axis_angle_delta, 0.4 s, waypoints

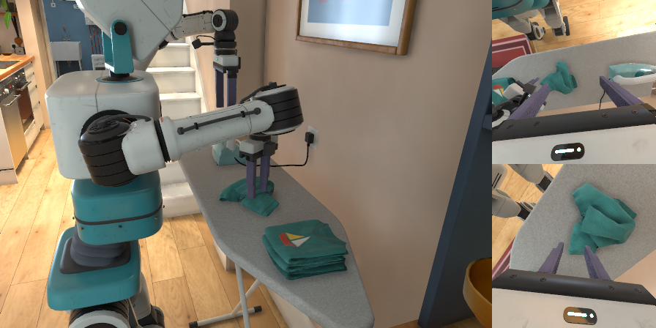R 425 59 952, -1 0 -100, 81 58 0, 53. L 372 236 1162, 0 0 -100, 0 100 0, 128. Base. Camera 85 -860 1434, 29 88 -38, 95 -30 2

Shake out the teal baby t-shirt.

right position: 0.2 0.3 -2.8; rotation: -0.02 0.02 -1.00 1.7; gripper: 4.8
left position: 0.0 0.0 0.0
base: 0.0 0.0 0.0
